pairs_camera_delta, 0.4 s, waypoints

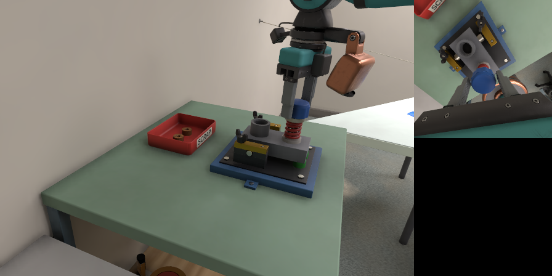R 182 -60 614, -4 90 43, 73 -26 62, 58. Camera 1190, 4 -90 -43

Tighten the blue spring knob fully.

position x=+0 y=+0 z=+1 rotation rx=+0.0 ry=+0.4 rz=+0.0 grip=-23
